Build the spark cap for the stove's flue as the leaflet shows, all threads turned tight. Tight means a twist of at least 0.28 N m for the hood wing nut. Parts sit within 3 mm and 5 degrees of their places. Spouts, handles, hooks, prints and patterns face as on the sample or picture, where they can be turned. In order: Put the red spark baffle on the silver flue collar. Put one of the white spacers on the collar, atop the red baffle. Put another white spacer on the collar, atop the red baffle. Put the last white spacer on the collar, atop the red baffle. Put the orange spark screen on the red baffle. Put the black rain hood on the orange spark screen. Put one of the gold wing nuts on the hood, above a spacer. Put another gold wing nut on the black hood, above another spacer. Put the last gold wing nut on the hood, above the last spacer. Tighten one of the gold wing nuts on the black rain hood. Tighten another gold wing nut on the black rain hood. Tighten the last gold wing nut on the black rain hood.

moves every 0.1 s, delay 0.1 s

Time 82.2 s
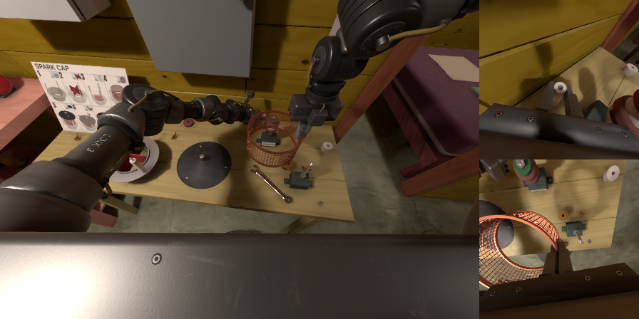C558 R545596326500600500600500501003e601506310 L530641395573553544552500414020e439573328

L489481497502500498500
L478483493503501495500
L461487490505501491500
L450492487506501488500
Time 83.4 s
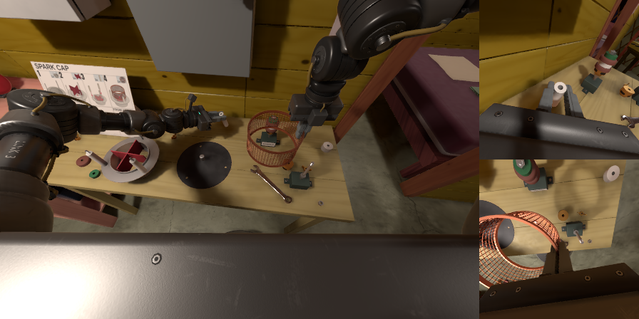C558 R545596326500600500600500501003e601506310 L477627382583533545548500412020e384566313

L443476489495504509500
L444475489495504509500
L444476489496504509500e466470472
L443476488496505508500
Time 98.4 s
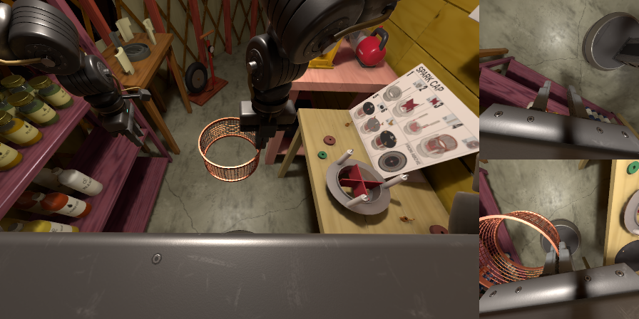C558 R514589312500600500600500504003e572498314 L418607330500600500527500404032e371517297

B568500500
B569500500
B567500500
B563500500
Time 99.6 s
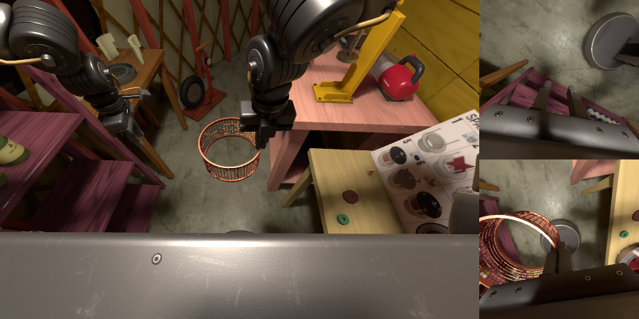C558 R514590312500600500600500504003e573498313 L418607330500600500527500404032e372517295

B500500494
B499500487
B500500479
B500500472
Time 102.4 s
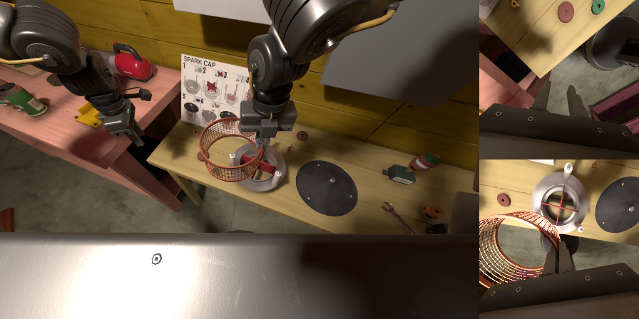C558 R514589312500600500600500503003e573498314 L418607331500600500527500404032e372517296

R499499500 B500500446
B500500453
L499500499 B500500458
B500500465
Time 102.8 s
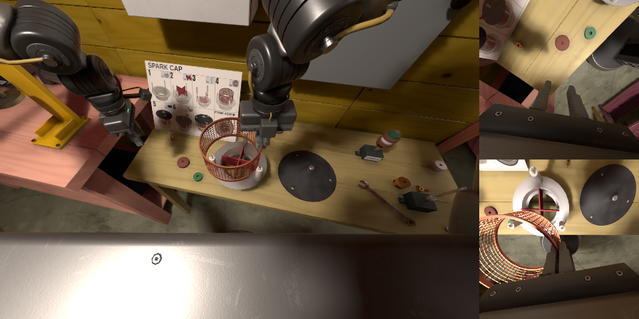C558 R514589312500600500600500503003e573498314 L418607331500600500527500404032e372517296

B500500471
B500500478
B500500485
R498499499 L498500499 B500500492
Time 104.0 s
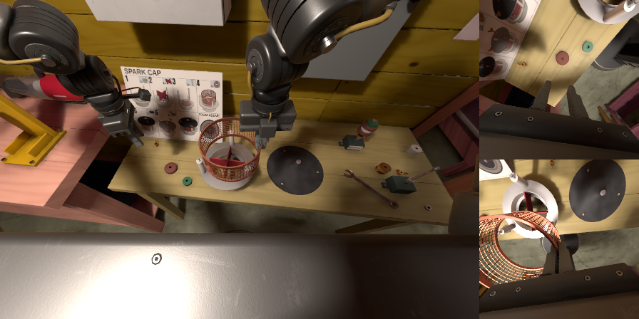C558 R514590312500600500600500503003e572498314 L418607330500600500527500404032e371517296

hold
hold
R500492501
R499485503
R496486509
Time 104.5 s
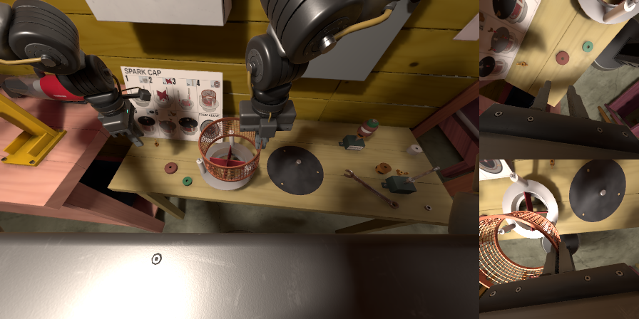C558 R514588312500600500600500503003e573497313 L418607330500600500527500404032e371517296

R494494515
R490504525
R488511532
R488514531
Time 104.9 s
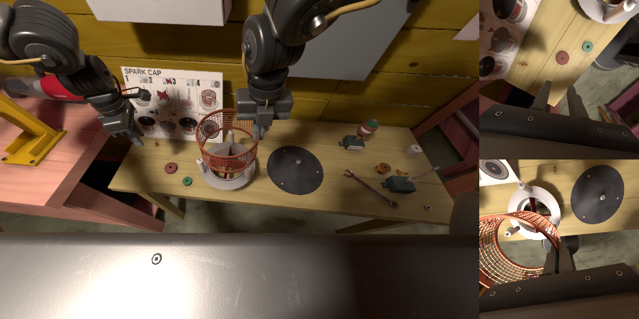C558 R511587319500600500600500503003e569499315 L418607330500600500527500404032e371517296

R491515524
R494523515
R497531508
R499531504e494518510
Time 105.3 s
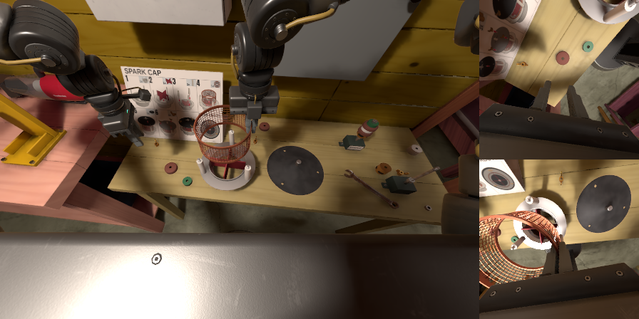C558 R508595328500600500600500503003e565506319 L418607330500600500527500404032e372517296

R500524502
R500513500
R500506498
hold
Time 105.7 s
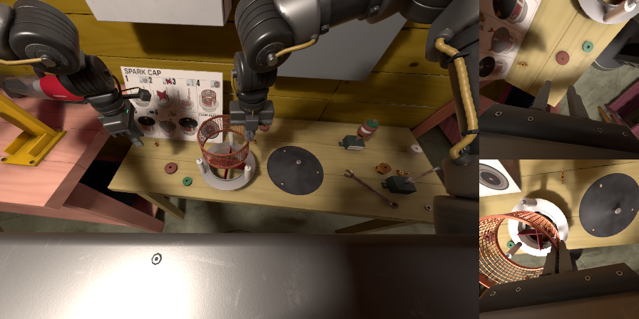C558 R508603329500600500600500503003e564510320 L418607330500600500527500404032e372517296

hold
hold
R499507500
R500515500
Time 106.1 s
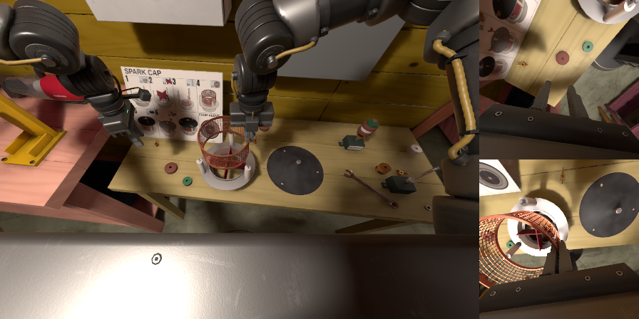C558 R508604329500600500600500503003e564510321 L418607330500600500527500404032e372517296

R500525499
R500530500
R500534500
R500534500
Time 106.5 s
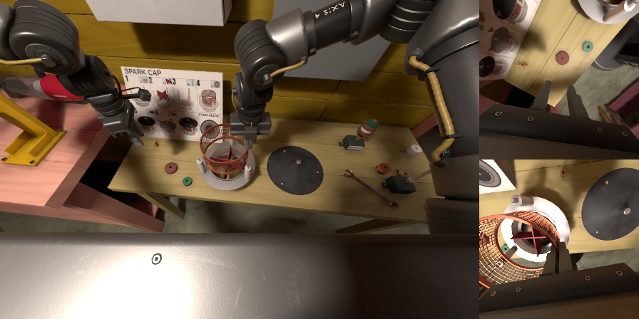C558 R507616329500600500600500503003e562519324 L418607330500600500527500404032e372517296

R500531499
R500526499
R500518500
R500510500
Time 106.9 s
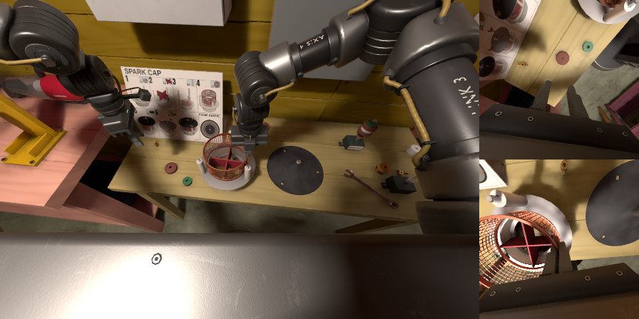C558 R508627328500600500600500503003e561527327 L418607330500600500527500404032e372517296

R500506500
R500505499
hold
hold
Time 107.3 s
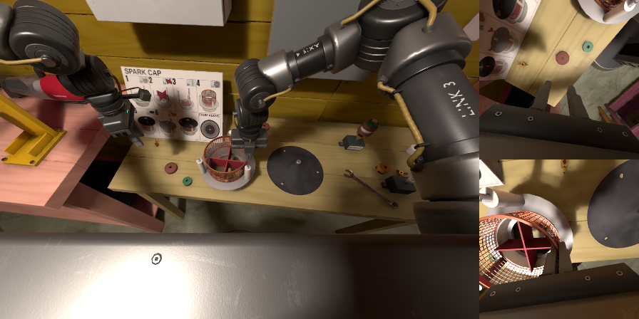C558 R507629328500600500600500503003e560529327 L418607330500600500527500404032e372517296

hold
R501500500500500500510
hold
hold
hold
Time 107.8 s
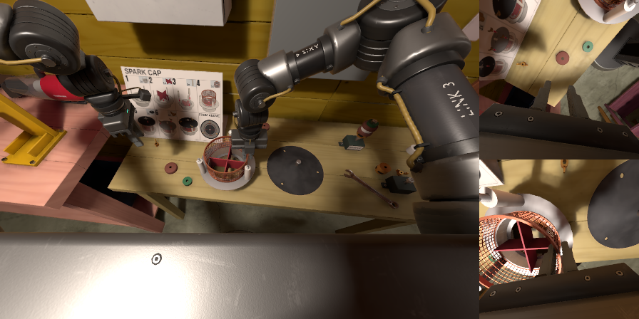C558 R508629329500600500600500503013e561529328 L418607330500600500527500404032e372517296

hold
hold
R500492500
R500483500500500500537e502485496
R501473500e505478494
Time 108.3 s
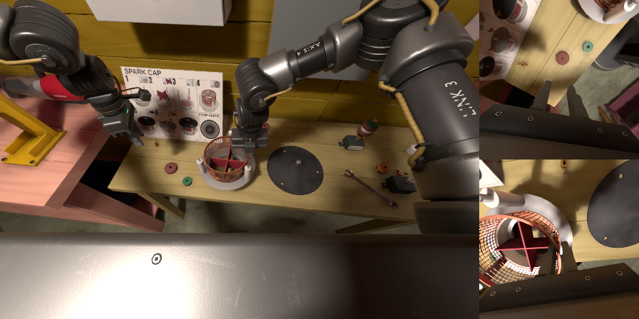C558 R508626329500600500600500503013e561526327 L418607330500600500527500404032e372517296

R503469499e506474492
R513473500
R525481502
R541490503
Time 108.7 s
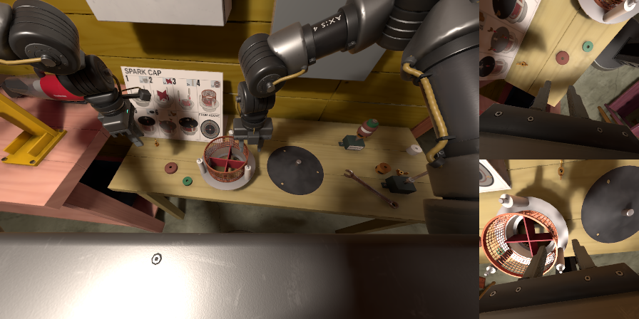C558 R513616329500600500600500503050e567518324 L418607330500600500527500404032e372517296

R553497504500499500500
R561501504500498500500
R562501503
R561501503499499500500e555499484
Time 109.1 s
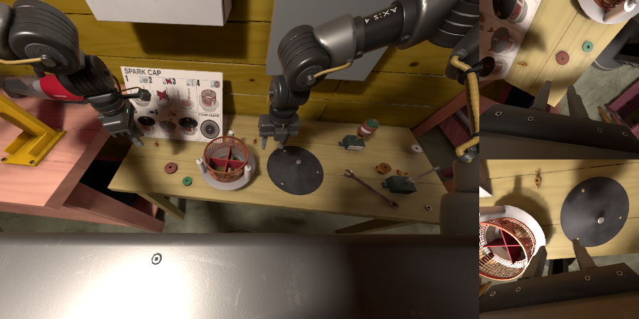C558 R534615330500600500600500504050e588517321 L418607330500600500527500404032e371517296

R557501503500499500500e549499482
R547504503500499500500
R537509502
R528523501500499499500
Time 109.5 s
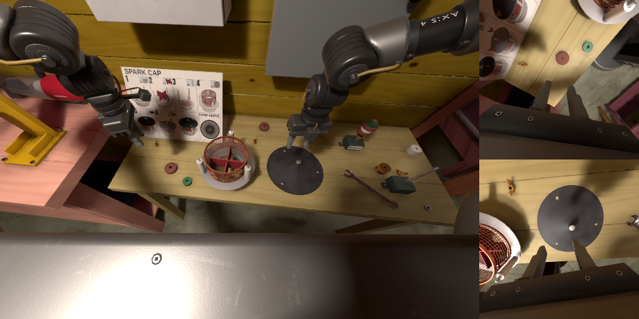C558 R554617332499600500600501506050e605519315 L418607330500600500527500404032e371517296

R521537501
R513545501
R507544501500500500500e502530508
R503534501
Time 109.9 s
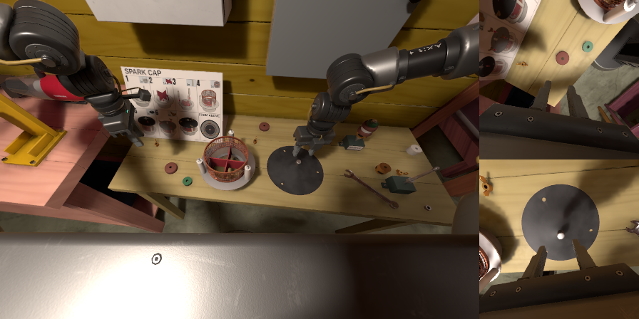C558 R560633332500600500600500506050e609530317 L418607330500600500527500404032e371517296

R501523500e501521504
R500512500e503517502
R500506499e505513500
hold
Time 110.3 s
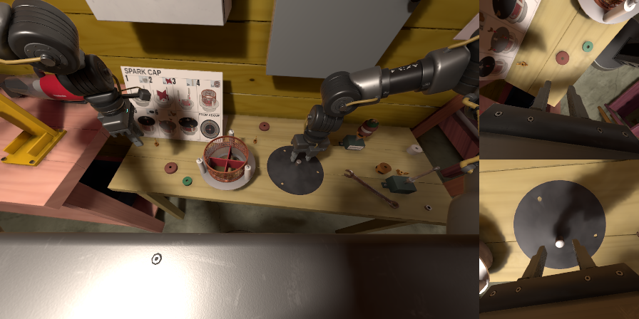C558 R560639332500600500600500507050e610537318 L418607330500600500527500404032e372517296

hold
hold
R500505499
R501511499
R501516499
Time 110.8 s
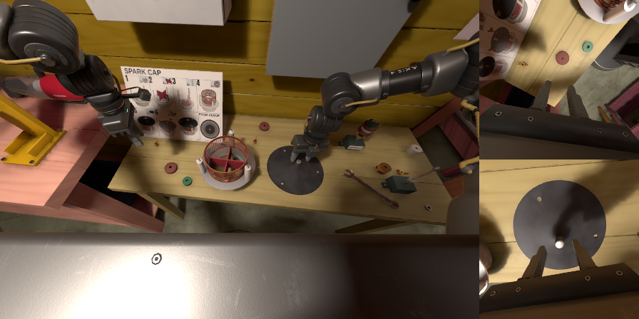C558 R560640332500600500600500507050e610539318 L418607330500600500527500404032e372517296

R501517500
R500513500
R500508500
hold
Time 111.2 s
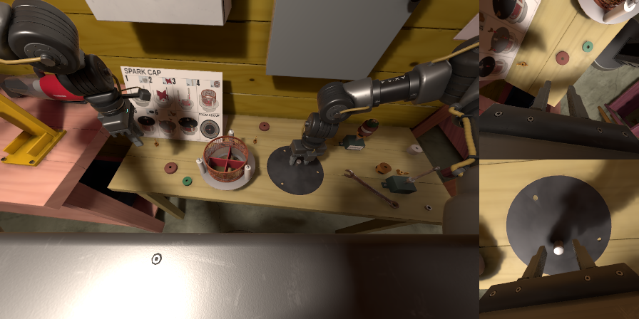C558 R560646332500600500600500506050e609543319 L418607330500600500527500404032e371517296

R500501500
hold
R500500500500500500460
R500500500500500500460
R500500500500500500460
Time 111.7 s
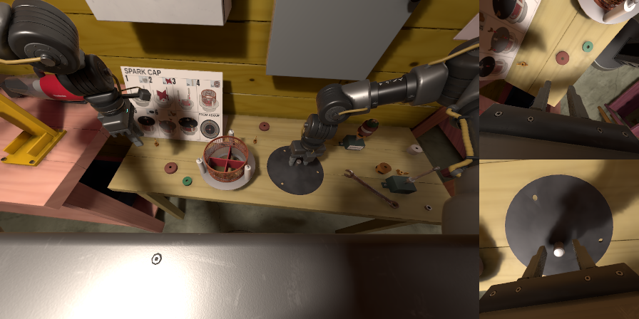C558 R560647332500600500600500507043e609543319 L418607330500600500527500404032e371517296

R500500500500500500464
hold
hold
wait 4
R500492500
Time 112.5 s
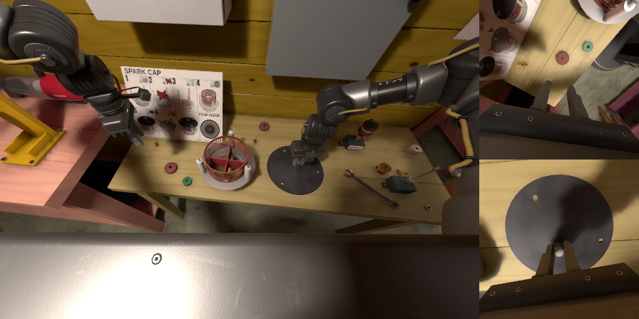C558 R560647332500600500600500507019e609543319 L418607330500600500527500404032e372517296

R500482500
R499467500
R498454499
R497445499e503460490
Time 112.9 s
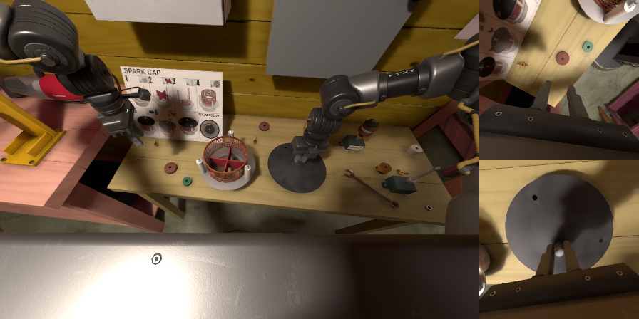C558 R560636332500600500600500506019e611536317 L418607330500600500527500404032e371517296

R495442500500501500500e500457489
R492440500e497457488
R488442499500502500500e493460489
R481447498500503500500e487464492
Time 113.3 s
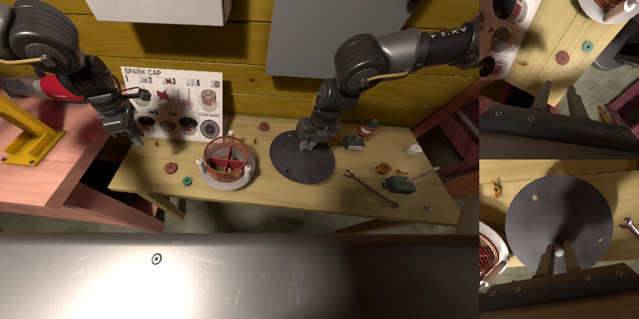C558 R557614332500600500600500505019e610520313 L418607330500600500527500404032e371517296

R475456498500505500500e481471497
R467470499499506500500e474480504
R461483499499507500500e467487509
R452491498499509500500e458492514
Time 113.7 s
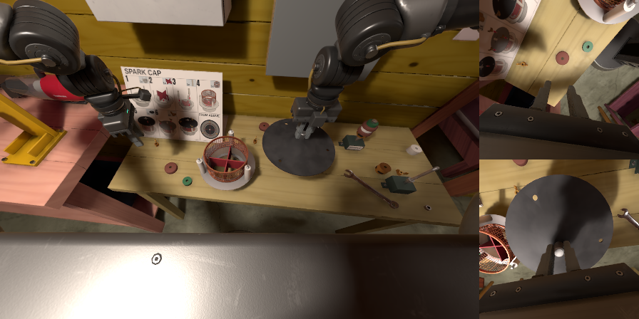C558 R546601331500600499600500497019e600511314 L418607330500600500527500404032e371517296

R446494498500511500500e453495515
R441495497500511500500e448496514
R441496496501511500500e447498511
R441496497501511500500e446499508
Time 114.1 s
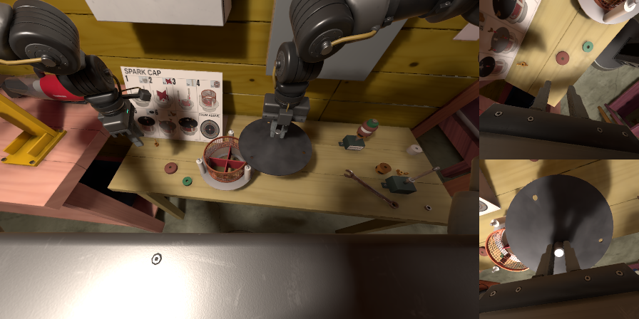C558 R524600330500600499598499482019e581509319 L418607330500600500527500404032e372517296

R441497497501511501500e445501506
R441498497501511501500e444502503
R443500497501510500500e445504501
R449505497500509500500e450508500
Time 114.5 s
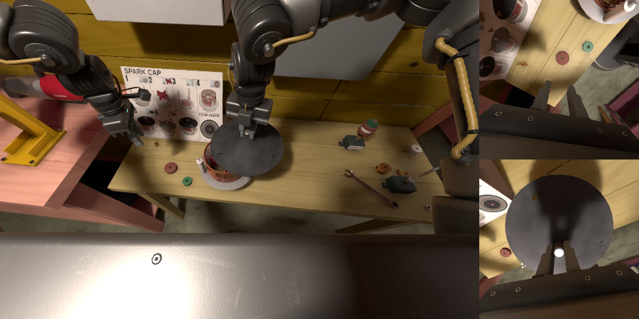C558 R500600329500600500594500467019e558510321 L418607330500600500527500404032e371517296

R458510497500507500500e459511499
R473513498500505500500e473512500
R488513499e486511502
R497509500e496506502
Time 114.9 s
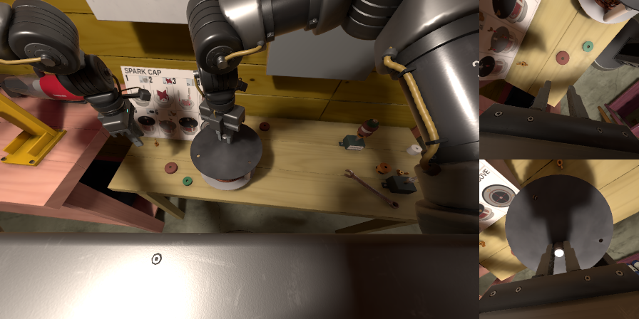C558 R488605328500600499592499460019e546515321 L418607330500600500527500404032e372517296

R500504500e499503501
hold
hold
hold
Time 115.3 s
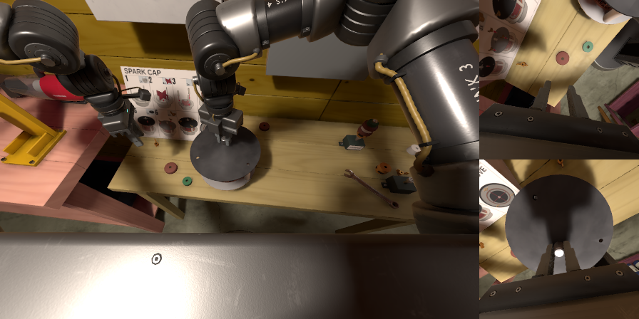C558 R488606328500600500592500460019e546516321 L418607330500600500527500404032e372517296

hold
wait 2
R500499500
R500501500500501500500
R501503499
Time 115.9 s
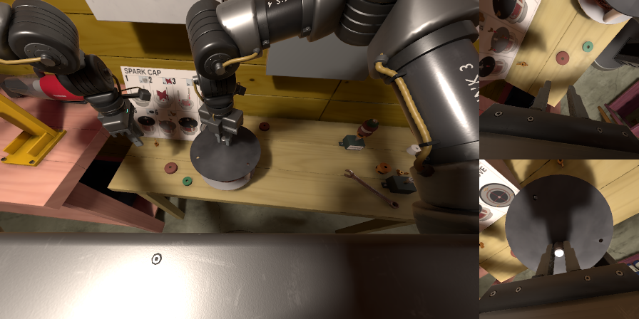C558 R488606328500600500592500460019e546516321 L418607330500600500527500404032e372517296

R501503499
R501503499
R500503500
R500504500
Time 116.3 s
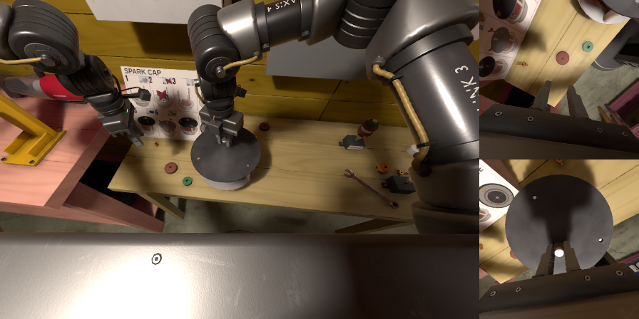C558 R488608328500600499591500459019e545518322 L418607330500600500527500404032e372517296

R500504500
R500504499
R500503499
R500504499500500500514
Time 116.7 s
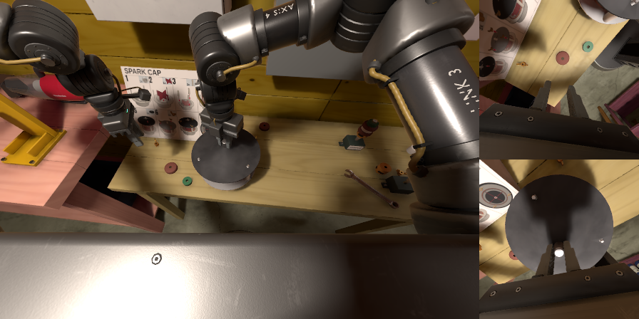C558 R488610328500600500591500459019e545519322 L418607330500600500527500404032e372517296

hold
hold
hold
hold
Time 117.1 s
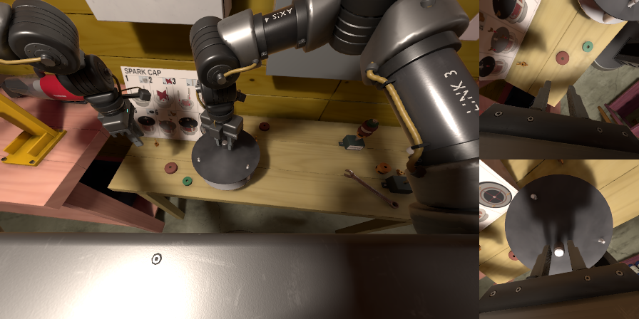C558 R488611328500600500591500459033e545520323 L418607330500600500527500404032e372517296

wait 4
R500491500
R501482500500500500533
R505473500
R512470499
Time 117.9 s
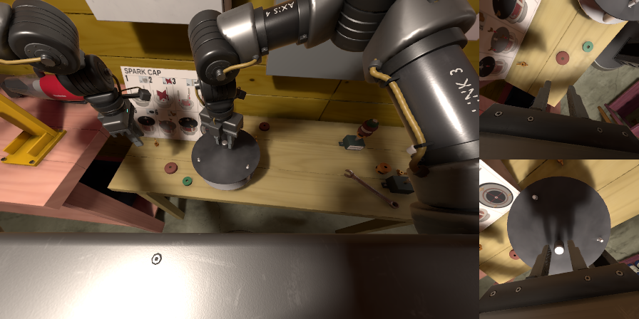C558 R488607328500600500591500459038e546516321 L418607330500600500527500404032e372517296

R527473499
R543479500500501500500e541474493
R558488500e553476493
R565494499e560484493
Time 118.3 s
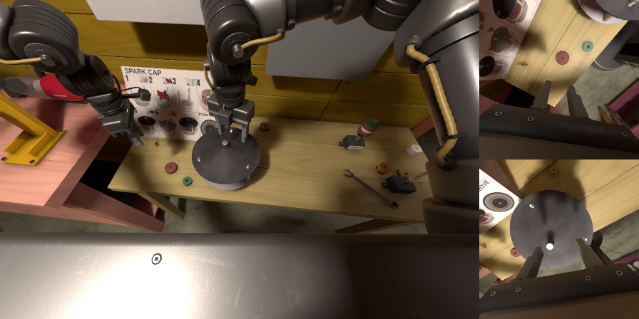C558 R500597328500600500591500459066e561507319 L418607330500600500527500404032e372517296

R567500498500501500500
R567502499
R567504500
R567505501
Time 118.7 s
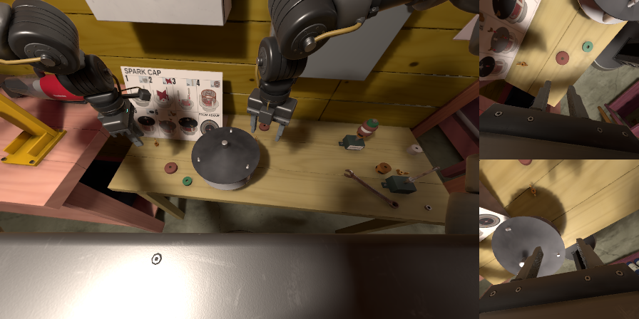C558 R526597328500600500591500458066e586506316 L418607330500600500527500404032e371517296

R567506501e559505481
R567506502e557505477
R567507502500500499500
R565507503501500499500
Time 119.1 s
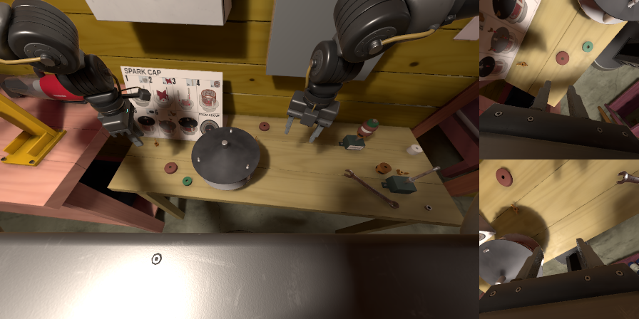C558 R553599329500600500591500458066e610509308 L418607330500600500527500404032e371517296

R565508504
R566508504
R566508504501500499500e542514468
R566508504501499499500e537513467
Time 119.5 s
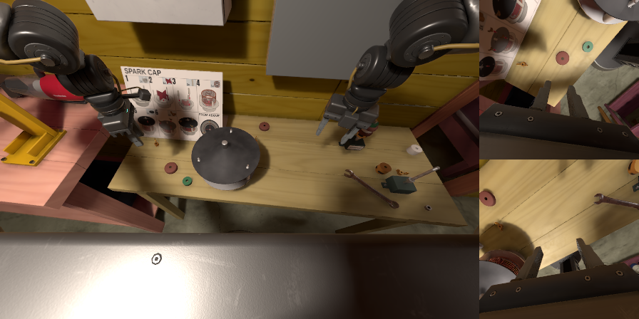C558 R578603330500600501591500458066e629516296 L418607330500600500527500404032e371517296

R566508503e534514467
R566507502e531516468
R567506501e528516468
R566506500e524516470
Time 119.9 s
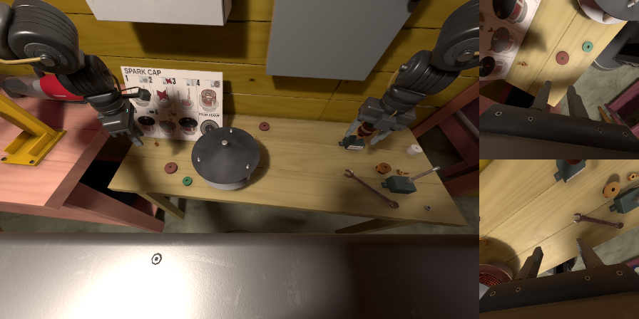C558 R605606332500600502591500459066e642522283 L418607330500600500527500404032e371517296

R565505498e520515473
R565503497500501499500e517513475
R566502495e514511477
R566503494500502499500e511510481
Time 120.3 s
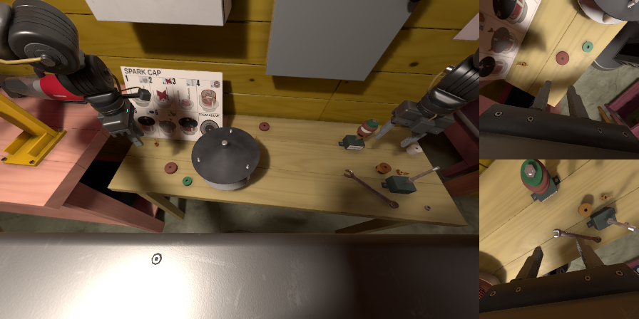C558 R630608331500600501591500458066e650528273 L418607330500600500527500404032e371517296

R566507494
R563514493499502500500
R557527494
R549540495
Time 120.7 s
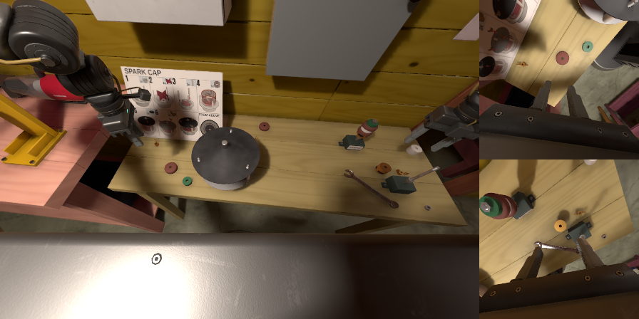C558 R656612328500600500590501456066e652533269 L418607330500600500527500404032e371517296

R538552497e502527507
R528558498500501499500e501534510
R517558499e500535510
R509553500e500531508
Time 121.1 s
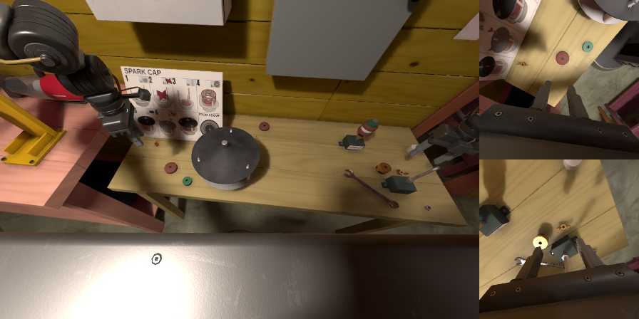C558 R670632326500600499590500455066e653544272 L418607330500600500527500404032e371517296

R503540501e499523506
R500527501
R499514502
R499506502
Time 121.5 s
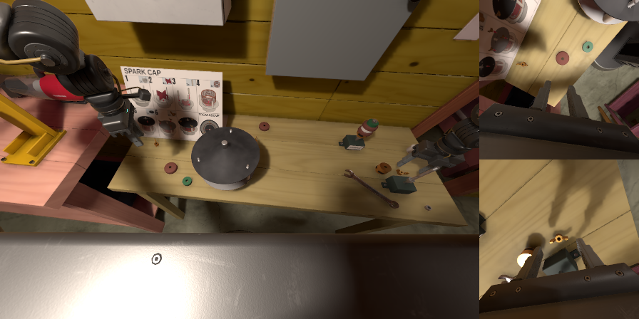C558 R671647326500600499589500455066e652551274 L418607330500600500527500404032e371517296

R500502501
hold
hold
hold
